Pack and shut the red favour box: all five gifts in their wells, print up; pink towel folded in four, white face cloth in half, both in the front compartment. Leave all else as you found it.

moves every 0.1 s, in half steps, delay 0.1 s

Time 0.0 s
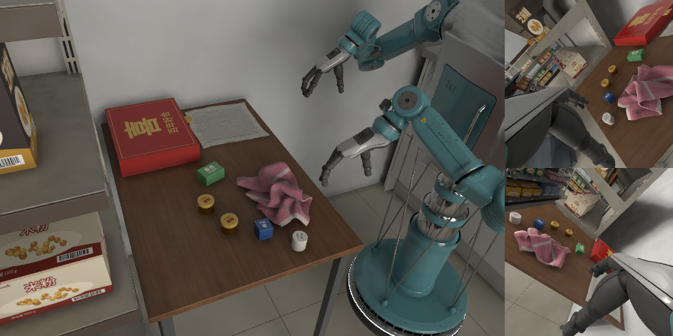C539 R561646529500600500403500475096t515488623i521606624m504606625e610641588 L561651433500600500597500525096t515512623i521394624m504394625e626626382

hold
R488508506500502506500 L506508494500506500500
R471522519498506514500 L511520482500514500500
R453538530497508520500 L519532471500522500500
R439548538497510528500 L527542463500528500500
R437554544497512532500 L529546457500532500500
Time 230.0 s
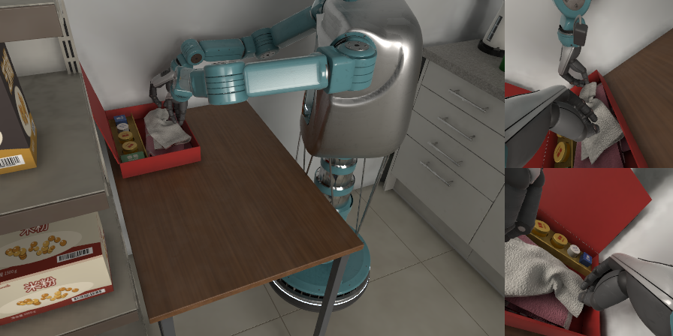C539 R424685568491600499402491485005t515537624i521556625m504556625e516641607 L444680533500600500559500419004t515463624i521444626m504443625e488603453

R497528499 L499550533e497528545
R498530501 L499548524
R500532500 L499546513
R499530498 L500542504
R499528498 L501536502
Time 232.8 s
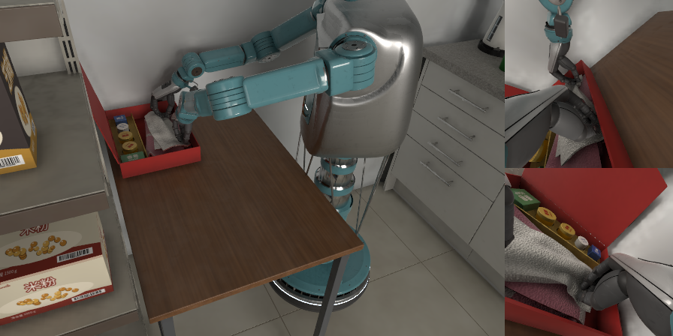C539 R424696568491600499402491485004t515538624i521556625m504557625e517643604 L448697530499600500556500417004t515463624i521443626m504444625e489613454

L506502482
Rt500502500 L503502488t501500500
Rt501506498i500498499m500498499 L501502493
Rt501510497i500495498m500497499
hold
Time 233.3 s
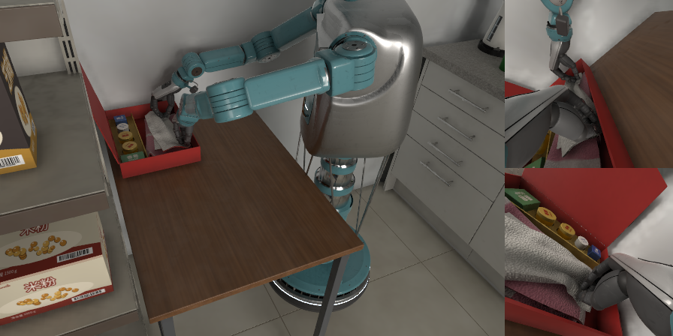C539 R424696568491600499402491485001t515539624i521555624m504556625e517643604 L449697527499600500556500417004t515463624i521444625m504444625e490612451

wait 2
Rt501502500i499498500
Rt501501500
Rt501500500i500499500
Rt501499500
R501502502501500497500t500498501i500501500m500501501
R503502503501500493500t500498501
R506502504502500488500t500497501
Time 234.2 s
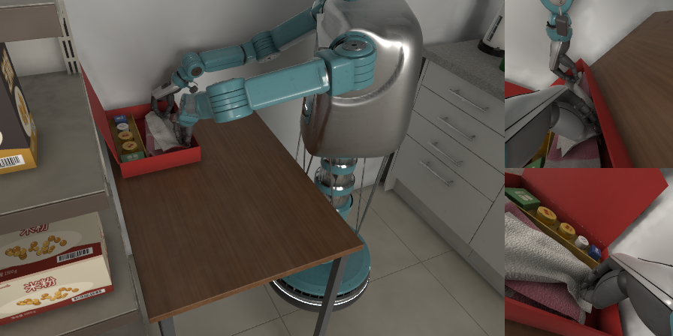C539 R424696568492600499402492484000t515543623i521554624m504554624e517643604 L449697527500600500556500417004t515463624i521444625m504444625e490612451

R507502506503500486500
R507502506504500483500i500501500
R507502506504500483500t500497501
R507502506502500484500m500501500
R509502505502500484500i500500501
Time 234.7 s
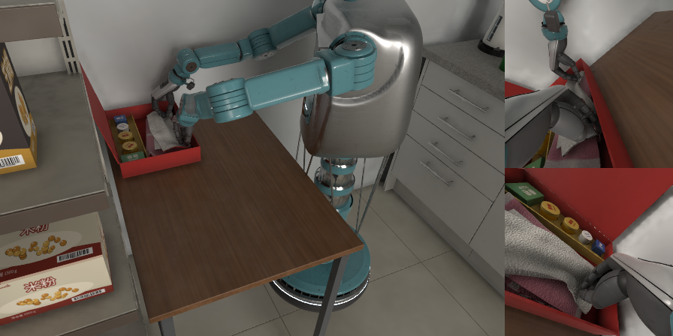C539 R426696569505600501401505484000t515542623i521555624m504555625e513639602 L449697527500600500556500417004t515463624i521444625m504444625e490612451

R509502505502500484500
R506502504501500487500t500498501i500499500
R505502502501500493500
Rt500498501
hold
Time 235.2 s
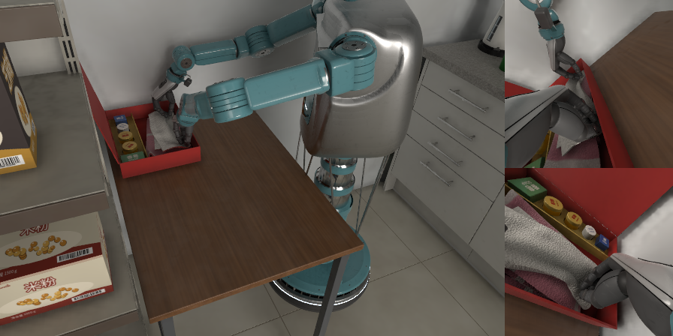C539 R428696570515599503402516484000t515542623i521555625m504556625e511636599 L449697527500600500556500417004t515463624i521444625m504444625e490612451

Ri500500501 Lm499501500
Rt501498500
hold
Ri500499499m500499500 Lm500501500
hold
Rt500499501 Lm501501500
hold
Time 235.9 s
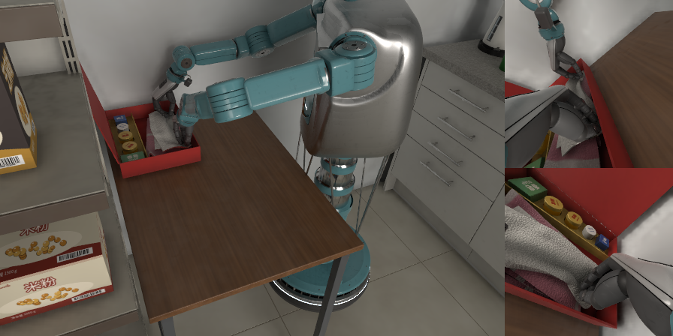C539 R428696570515599503402516484000t515540623i521555625m504555625e511636599 L449697527500600500556500417004t515463624i521444625m503444626e490612451

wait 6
Lm500501499
hold
hold
R500502500
hold
hold
R500490500 L500488500
R497476499 L499472498
R497464499 L497460499
R497460499500500500500 L496456500500498500500
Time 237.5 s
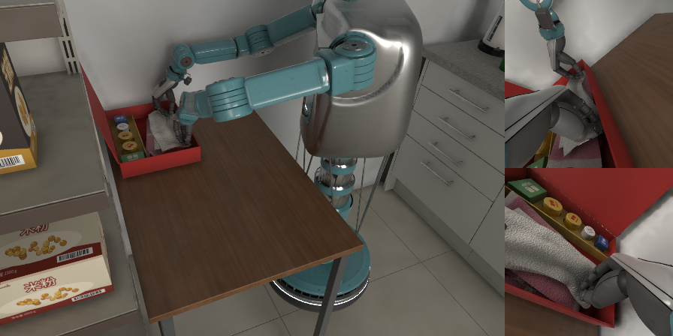C539 R428694570516599503403516484000t515540624i521555625m504555625e511636600 L449694527500600500556500417004t515463624i521444625m504444625e490611450

R500460500 L498458496500490500500m500499500
R502462499500502500500t500498500i500501501m500502501 L500462494500480500500
R504464498500504500500 L499466492499472498500
R506466500500506500500i500501500 L498466490500466500500
R507468501499506498500 L500466489500464500500e503490488
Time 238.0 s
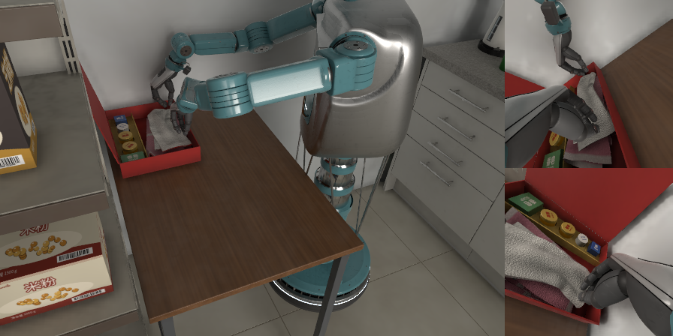C539 R428684570516599503402516486003t515538624i521556626m504556625e510634603 L449684525500600499567500425004t515463624i521444625m504444625e490607446

R509468501499506498500 L499468487500462500500e501488493
R508468499500506500500 L499468487500462500500
R508470499 L500470489500462500500
R506472500500504500500 L501472491500466500500
R504476500500504500500 L501476493500472500500
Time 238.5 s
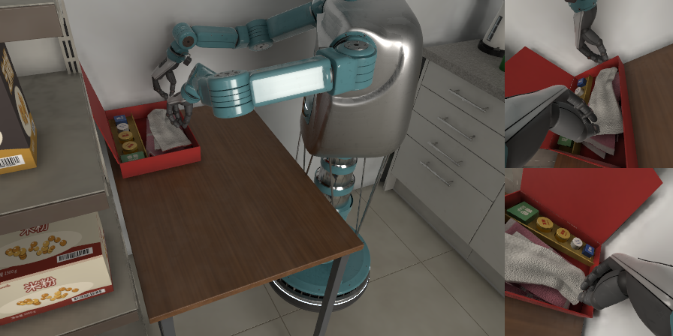C539 R430676570516599502402516491004t515538624i521556625m504557626e510632605 L448675522500600500588500452004t515463624i521444625m504444625e491604444

R503486501 L500486496500484500500
hold
hold
R500500500
hold
R497502499499500503500t500494500i500506500m500505500 L500504504500506500500
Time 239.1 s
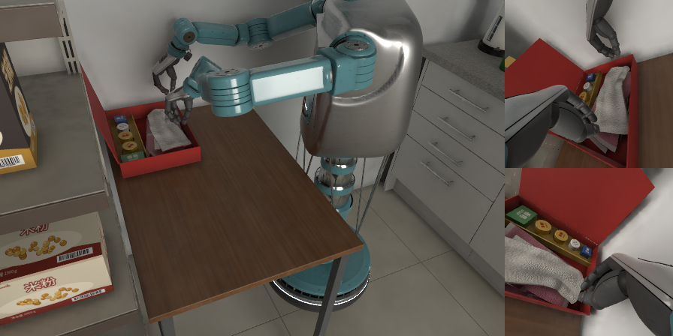C539 R431672570516599501402516492004t515538624i521556625m504557626e510632606 L448672521500600500593500464004t515463624i521444625m504444625e490604444

R493506499499500507500t500489500i500511500m500511500 L500510511500516500500
R488512498499498513500t500484500i500516500m500512499 L498516516500524500500
R486516497499496518500t500482500i500518500m500513499 L498520520500530500500
R486518497497496519500t500481500i500518500m500515500 L499522522500534500500e497500512
R486516497497496519500i500513500m500516500 L499522524500536500500
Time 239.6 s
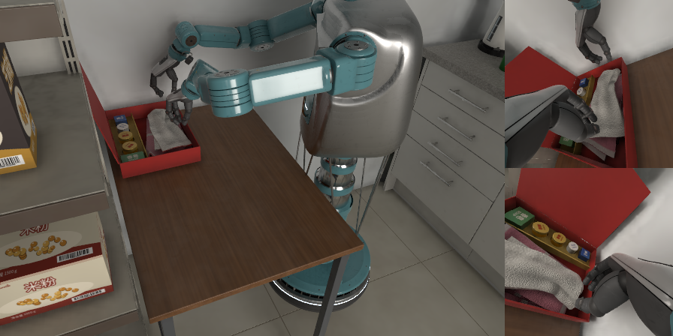C539 R428674569507600501401507491032t515523625i521571625m504569625e512634607 L448675524500600500587500450004t515463624i521444625m504444625e490605445

R486516497497496519500 L499520524500536500500
R485518495498496520500 L499522524501534497500
R484518498498496520500 L497522523501534497500
R484518498497496519500e511514511 L497522523500534500500
R486516497497496519500 L498520520501532502500
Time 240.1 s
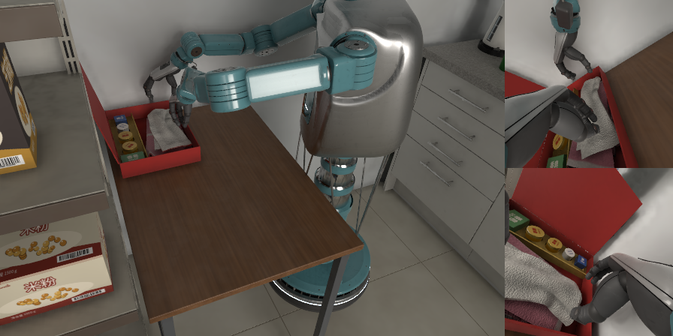C539 R424679568490599498401490487060t515510624i521584625m504585625e516639609 L448681531501600500566499425004t515463624i521444625m504444625e489605450

R488514498498496516500 L498516520501530502500
R491510499498498512500 L497512514501522502500e497502519
R496504500
L500500500500502500500
hold
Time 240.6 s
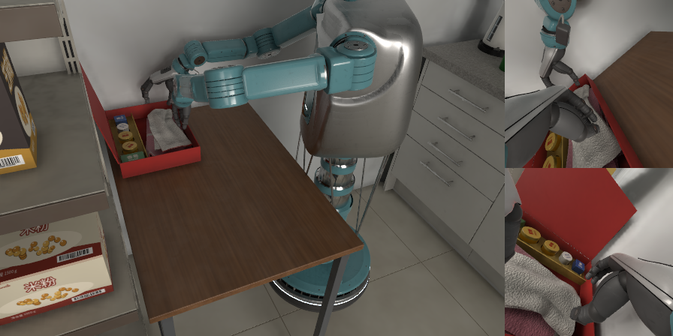C539 R420682568478598496404478485060t515509624i521584625m504585625e518642610 L447684535500600500549500413004t515463624i521444625m504444625e488606455

L500500500
R500504500 L500504500
R500518496 L500518500
R501536493 L500532500
R501546491 L500540500
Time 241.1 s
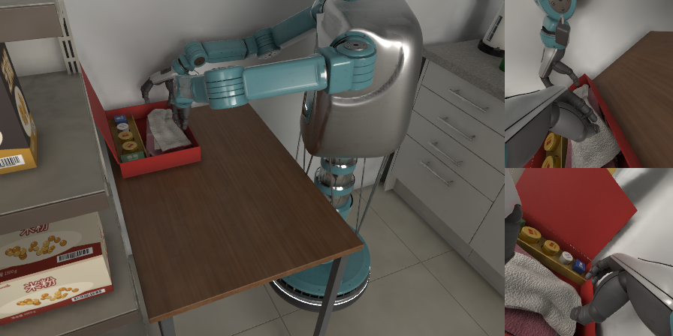C539 R420683567478598496404478485060t515509624i521584625m504585625e518642609 L447686535500600500548500413004t515463624i521444625m504444625e488607455

R501546491 L501542502
R502538495 L498536501
R504530498 L500530500
R502522499 L500520500
R500514500 L500512500
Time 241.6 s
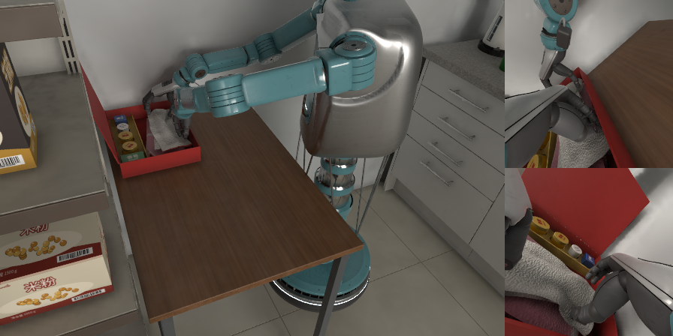C539 R421694566478598496404478485060t515509624i521584625m504585625e519645605 L447696535500600500549500413004t515463624i521444625m504444625e489614458

R500508500 L500506496i500499500
L503504492m500500501
L505504487i500499501
Rt501500500 L505504485
L506504482
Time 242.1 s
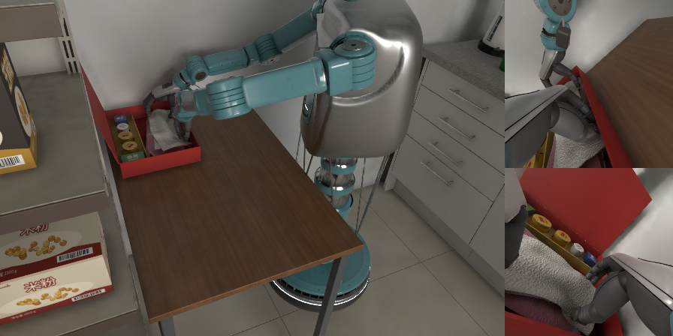C539 R421695566478598496404478485061t514509624i521584625m504585625e519646605 L448697534500600500548500413005t516463624i521443625m504443626e489615457

L506502482
L506502482
Rt502500500 L505502485t499500500m500502499e501492491
L502502490
Rt502501500
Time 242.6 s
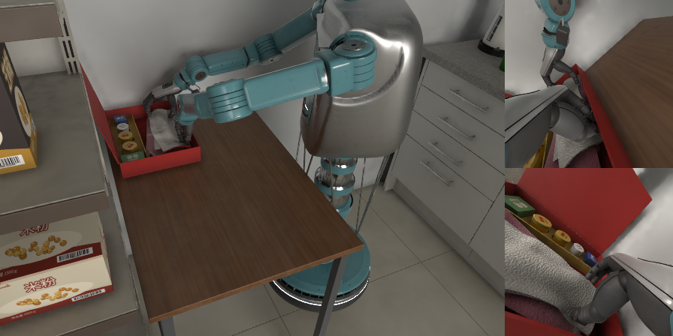C539 R421695566479598496404478485061t515509624i521584625m504585625e519645605 L449697530500600500549500413005t515463624i521443626m504443626e489614453

Lm500502499
hold
hold
R500490500 L499490498m500503499
R498476501 L497476499
R498464501 L495464498
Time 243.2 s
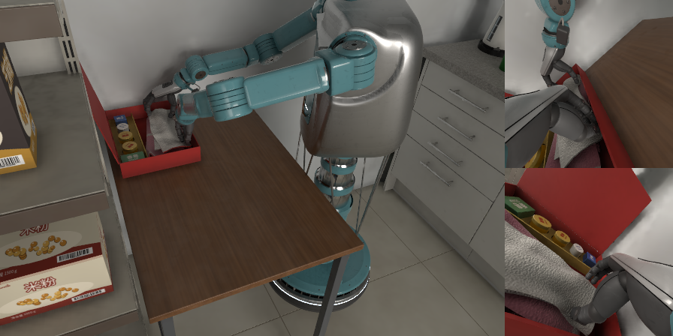C539 R421694566479598496404478485060t515510624i521584625m504585625e519645605 L450696529500600500548500413004t515463624i521443626m504444625e489613452

R500458500 L495458498500498500500m500500501
R502460499499500498500t499500500 L498460494500492500500m500498500
R502466499500502496500 L500466489500486500500m500498500
R502472499501504491500 L499470481501476502500m500499500
R504476498501506487500 L498476475501468502500
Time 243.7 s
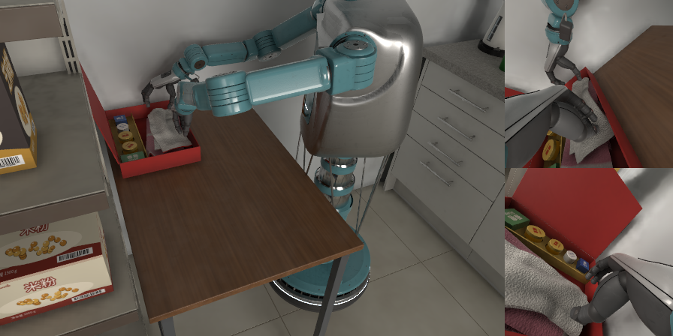C539 R421684566480598497403480486060t516510624i521584625m504585625e518643607 L449686527500600500555500416004t515463624i521443626m504444625e489607449

R504480498501506487500 L499476472503464503500
R504480498501506487500 L501478471503464503500e511500469
R506480498503506486500 L499478472501464502500
R506480498503506486500 L499478472501464502500
R506480498501506487500 L499478472502464504500
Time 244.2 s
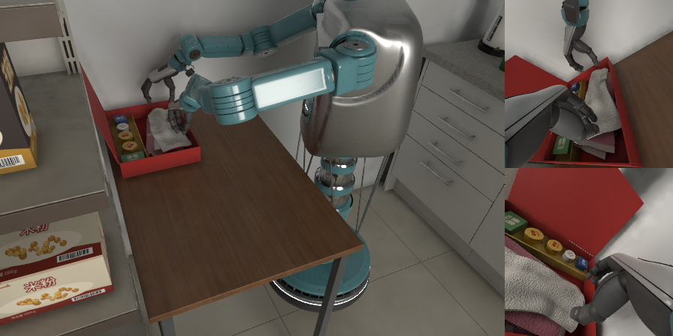C539 R423679565493600499401493491060t515510624i521584625m504585625e514639605 L448680520497600501579503438004t515463624i521443626m504444625e492607440

R504480498501506487500 L498478470502464504500
R504480498501508487500 L498476470503464503500
R506480498501508487500 L499478472503464503500
R506480500501506487500 L501478471501464502500
R504482500501506487500 L500478474501464502500
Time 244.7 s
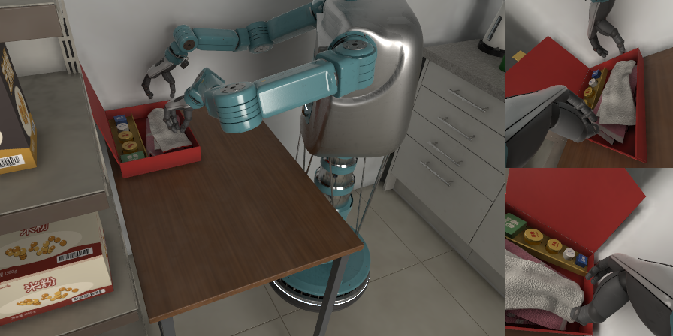C539 R425673565505600499400505498060t515510624i521584625m504585625e510634602 L448674512494600502594507468004t515463624i521443626m504444625e495608435

R504484498501506487500 L499480477501468502500e499494498
R504486498502504490500 L500484478501472502500e498490501
R504490498502502495500
R502496499 L500496496500494500500
L500500500
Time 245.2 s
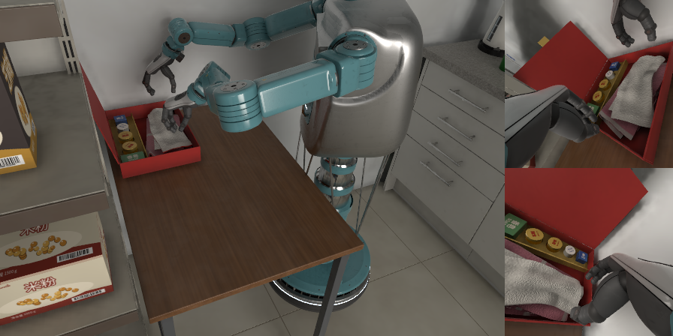C539 R426670565513599500401513501060t515510624i521584625m504585625e507629599 L448670507492600501599508490004t515463624i521443626m504444625e495607434

hold
hold
hold
R498500501e502512488
Re505522476
Re507524471
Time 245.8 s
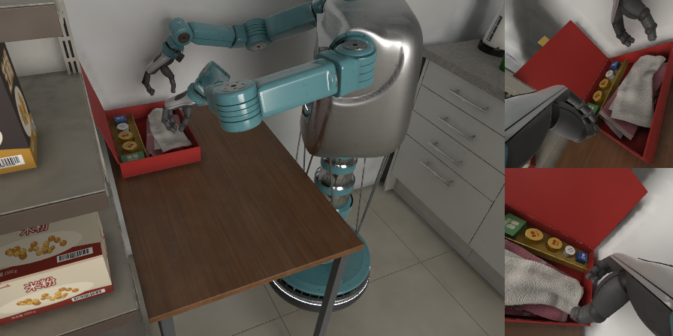C539 R426670565513599500401513501060t515510624i521584625m504585625e507630598 L448670507492600501599508490004t515463624i521443626m504444625e495607435

Re509520470
hold
R500500500500500500500e503506488
hold
hold
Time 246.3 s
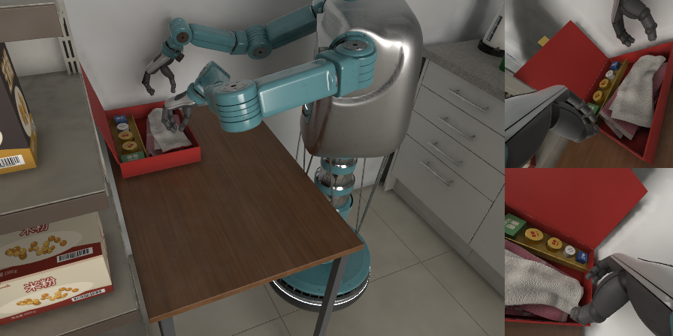C539 R426670565513599500401513501060t515510624i521584625m504585625e509634593 L448670507492600501599508490004t515463624i521443626m504444625e495607435

hold
R528502499501502508500
R558504499501504517500
R589508499501504523500e572586556
R603508498501506528500e586582559
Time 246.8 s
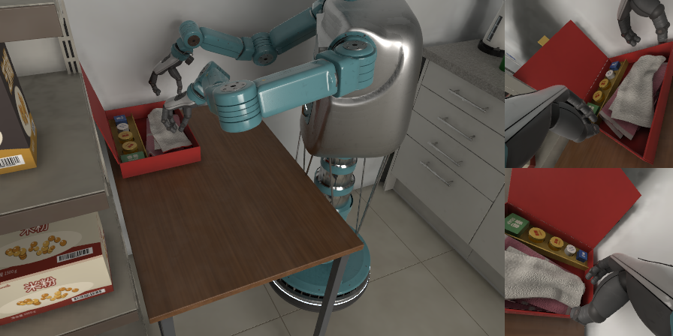C539 R433670565505600500400505503060t515510624i521584625m504585625e514642596 L448670507492600501599508490004t515463624i521443626m504444625e495607435

R613510495502506530500
R615508495502506530500
R613510495502506530500
R610510497501506528500
R597508498501504523500
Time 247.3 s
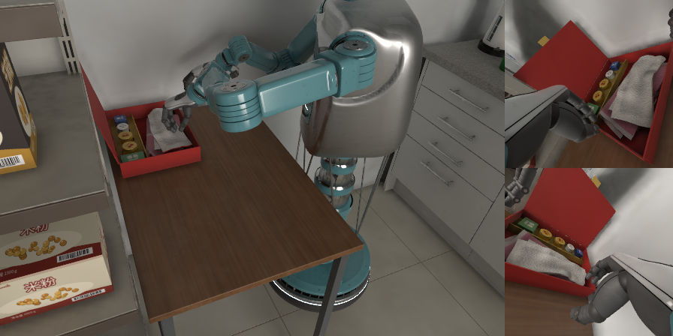C539 R461672564477597502403477508060t515510624i521584625m504585625e539661609 L448670507492600501599508490004t515463624i521443626m504444625e495607435

R577504498501504519500
R542504497500502511500
R514502498
hold
hold
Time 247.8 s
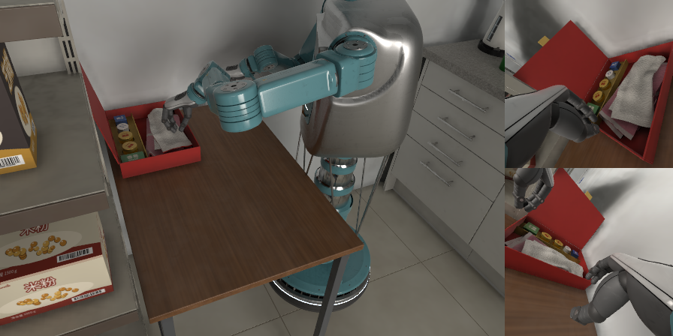C539 R474673564466594503407466510060t515510624i521584625m504585625e555666613 L448670507492600501599508490004t515463624i521443626m504444625e495607435

hold
B499500496
B498498483
B496496466
B493495451
B492494441
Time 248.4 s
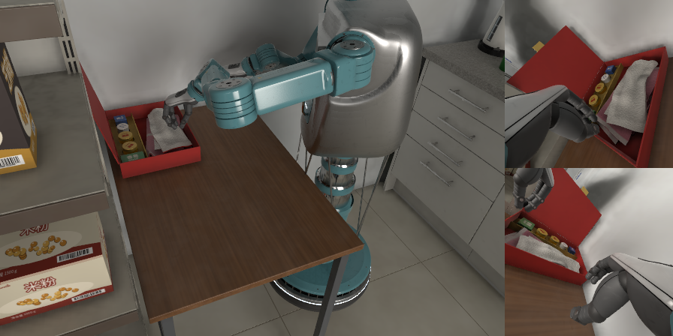C539 R477673570467594505407466515060t515510624i521584625m504585625e560666615 L448670515492600502599508485004t515463624i521443626m504444625e491607440

R502500499 B491494436
B491494436
B492494442
B494495453
B496497468
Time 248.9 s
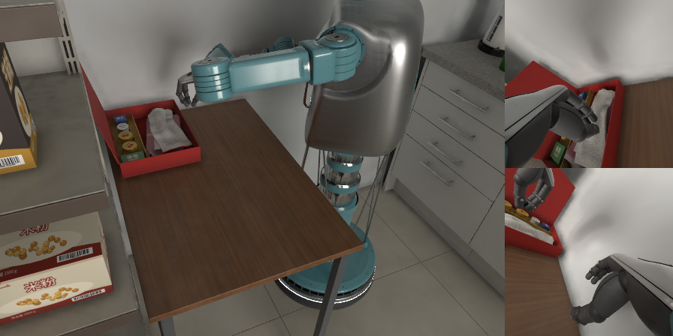C539 R495673596469594512413466536060t515510624i521584625m504585625e587666620 L454670549493600503592508463004t515463624i521443626m504444625e479607466

B498499485
hold
hold
hold
hold
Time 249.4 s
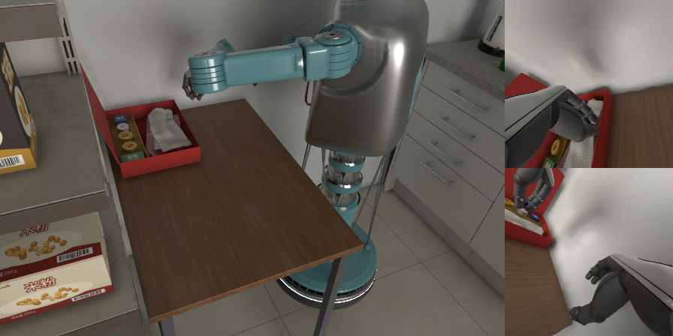C539 R501673602469594514415466541060t515510624i521584625m504585625e594666621 L457670558493600504590508457004t515463624i521443626m504444625e476607473

L479484489500498503500t500502500i500499499m500498500
L456468476501494504500t500507500i500493499m500493500
L435452465503492506500t500513500i500487500m500487500
L427446459502490509500t501513500i500487500m500487500
L418440456502488509500
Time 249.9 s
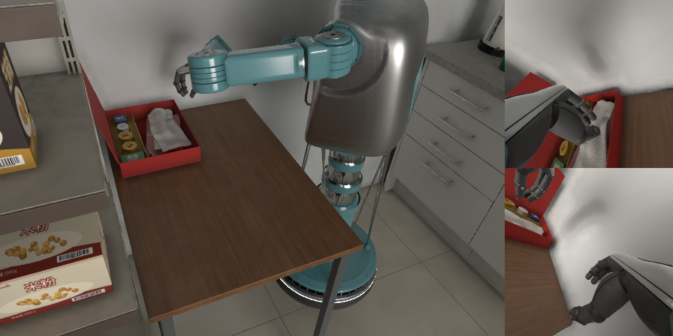C539 R501673602469594514415466541060t515510624i521584625m504585625e593666621 L449664553490599504591511460016t515468624i521438625m504438625e477604469

L418440456502488509500e505468470
L418438456502490509500t500501500m500499500
L420438454501490510500
L418440456502490509500
L418440456502488509500
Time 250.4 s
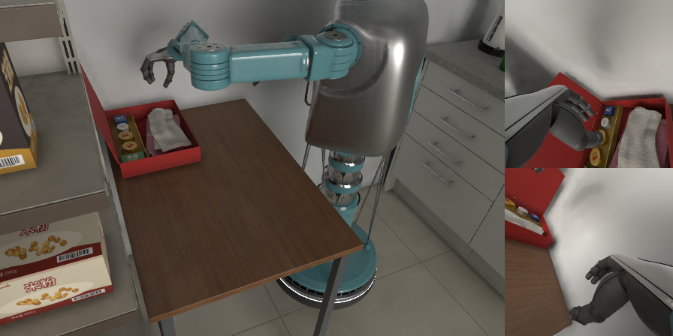C539 R501673602469594514415466541060t515510624i521584625m504585625e593666621 L427648542482598505593519470033t515477624i521429625m504429625e479597461

L418440456502488509500
L418440456501490510500e501478499
L418440456501490510500e501478501
L420440457502488509500e500480508
L420442457504488510500e497484514
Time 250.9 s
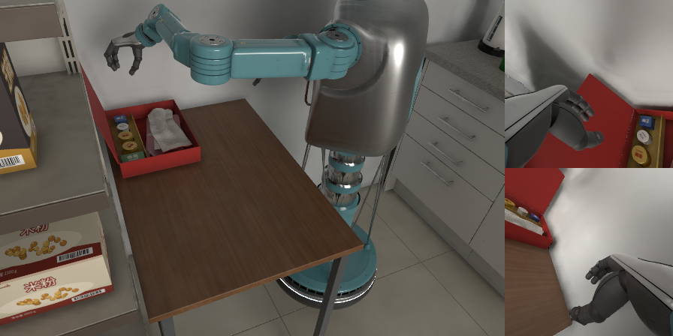C539 R501673602469594514415466541060t515510624i521584625m504585625e593666621 L405632530474596505594527479033t515477624i521429625m504429625e479592459

L422442457502490511500
L432450462501492507500
L445458470501492507500
L469476485
hold
